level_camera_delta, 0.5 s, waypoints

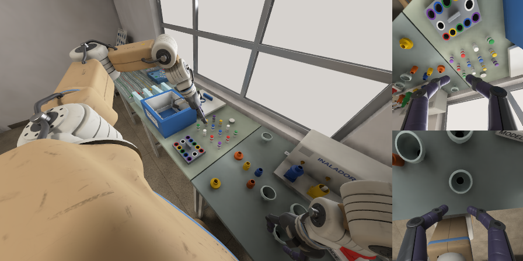R 247 510 42, 0 100 0, 50 0 -87, 36, tips 0 -27 146, 0 26 147. L 34 389 465, 41 91 8, -19 0 98, 30, tips 0 24 146, 0 -23 146. Base. Head 48 45. Camera 611, 0 71 70, 100 0 0

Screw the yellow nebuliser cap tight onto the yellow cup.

R498500502500500500501t500500500i500500500 L498501501500500499501t500500500i500500500 B517537640 E496500
